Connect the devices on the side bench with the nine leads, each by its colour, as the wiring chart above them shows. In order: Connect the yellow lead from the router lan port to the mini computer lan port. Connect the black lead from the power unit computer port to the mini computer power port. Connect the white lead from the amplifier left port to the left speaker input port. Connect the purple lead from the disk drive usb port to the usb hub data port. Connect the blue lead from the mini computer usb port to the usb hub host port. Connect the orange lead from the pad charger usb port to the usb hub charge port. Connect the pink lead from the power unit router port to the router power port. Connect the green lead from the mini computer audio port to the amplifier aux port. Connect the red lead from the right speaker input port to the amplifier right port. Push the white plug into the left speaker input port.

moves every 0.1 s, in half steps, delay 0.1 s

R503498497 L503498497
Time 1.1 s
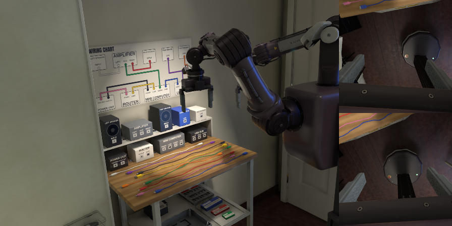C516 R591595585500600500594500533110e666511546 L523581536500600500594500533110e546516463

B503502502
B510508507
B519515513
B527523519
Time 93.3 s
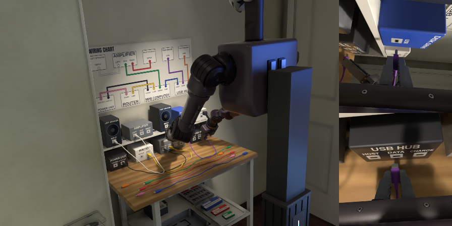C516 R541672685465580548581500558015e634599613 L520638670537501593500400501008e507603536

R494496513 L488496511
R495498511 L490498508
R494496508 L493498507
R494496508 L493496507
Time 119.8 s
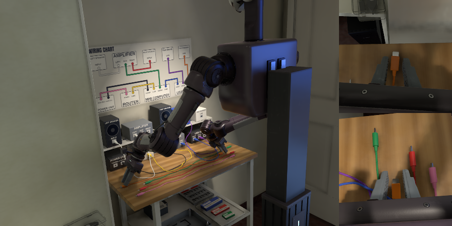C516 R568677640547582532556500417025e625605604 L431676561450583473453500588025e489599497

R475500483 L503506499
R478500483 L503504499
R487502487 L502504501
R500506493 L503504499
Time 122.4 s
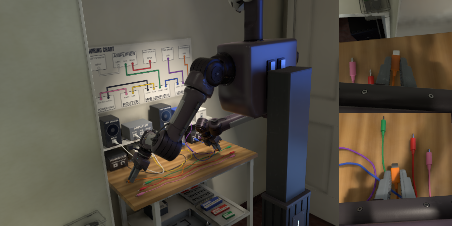C516 R558669634542582538567500426015e621604607 L442670557448583479463500593015e492598486

R492490512499466502500 L576472498500534500500
R492490512500464500500 L572472512500534500500
R491490511500464500500 L567470526500532500500
R491490511500464500500 L564468538500532500500
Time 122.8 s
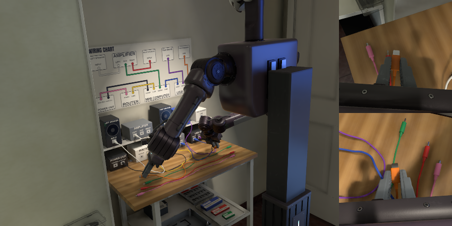C516 R556667637530582548584500446015e626602610 L459663557444582493488500599015e489591475

R491490511500464500500 L559468552500534500500
R491490511499466502500 L556468560500534500500
R492492509499466502500 L555466566500534500500
R491490511502464501500 L555466568500534500500
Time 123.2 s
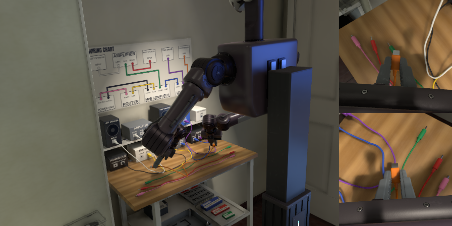C516 R553665639516583554596500471015e632601612 L472656568444582508514500599015e484589479

R489490512502464501500 L555464568500534500500
R491492511500464500500 L555466568500534500500
R490492508500464500500 L555466568500532500500
R487492508500466500500 L555466568501532498500
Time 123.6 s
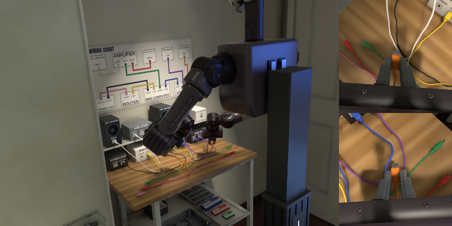C516 R550663642501582557600500499015e638599612 L484649584448582522540500592015e484593488

R489492509500466500500e526494498 L555464568501534498500
R491494506499466502500 L550468562500532500500e522526553
R495496504499480502500 L530480537502518501500e513514538
Le504506512
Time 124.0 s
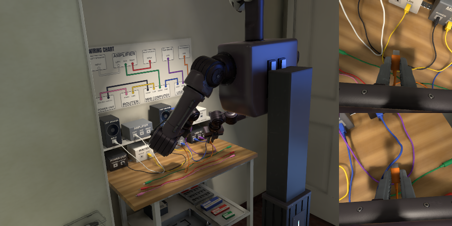C516 R548661644485582555597500526015e644598612 L495642599455583534561500579015e488598499

hold
L501500496500500500500
R501498498
hold
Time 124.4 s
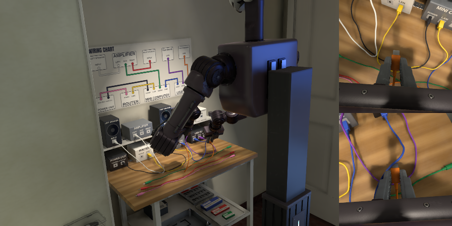C516 R547661644484583554596500528015e645598612 L497641600456582536563500578015e489599500

R502498501
R502498501
hold
hold
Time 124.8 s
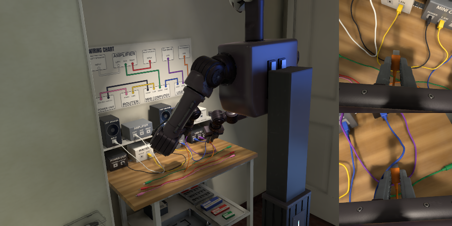C516 R547661644484583554596500528015e645598611 L497641601456582536563500578015e489599500

B500499500
L501498498 B501491500
B503478500
B504465500
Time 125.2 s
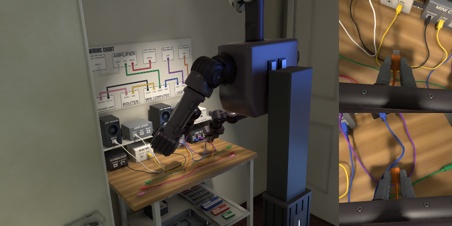C516 R548661645484583554596500528015e646598612 L497641601456582536563500578015e490599501

B504455500
B504450499
B505453499
B504461500
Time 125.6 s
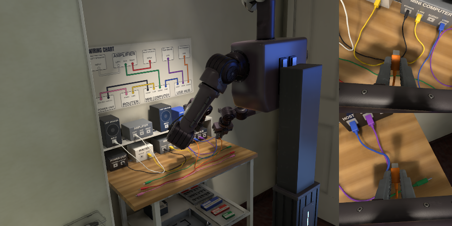C516 R566661660484583554596501528015e661598624 L515641616456582536563500578015e505600514

B503473501
B501488500
hold
hold
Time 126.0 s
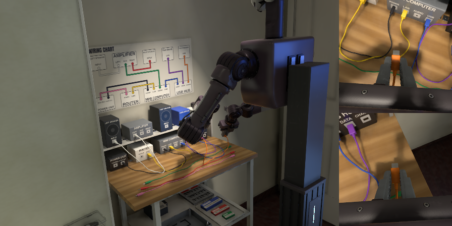C516 R573661666484583554596501528015e670598633 L523641622456582535563500578015e514599521

hold
hold
hold
hold
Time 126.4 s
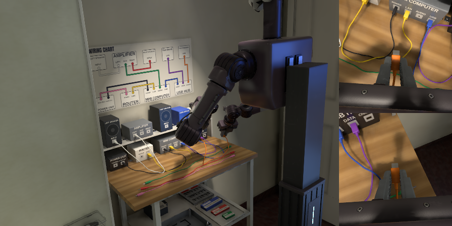C516 R572661665484583554596500528015e670598632 L521641621456582536563500578015e514599521

R501500498
hold
hold
hold
